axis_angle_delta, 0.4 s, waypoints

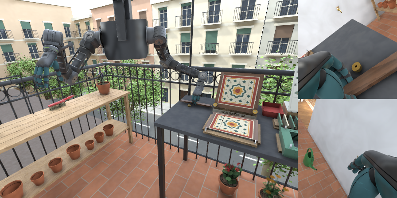R 557 -244 375, 0 0 -100, 100 0 0, 96, tips 15 -12 123, 21 106 124, 4 106 125, -13 107 122. L 23 537 28, 0 1 -100, -87 50 0, 24, tips 15 -26 125, 24 -64 126, 7 -65 125, -10 -41 61. Base. Camera 1209 273 533, -93 -10 -36, -8 99 -6

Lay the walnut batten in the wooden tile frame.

right position: 0.0 0.0 0.0
left position: 5.3 -3.4 3.5; gripper: 0.9; thumb: 0.1 -1.3 -0.3; index: -0.1 0.6 -0.2; middle: 0.0 0.5 -0.2; ring: 0.0 -0.1 -0.4
base: 0.0 0.0 0.0
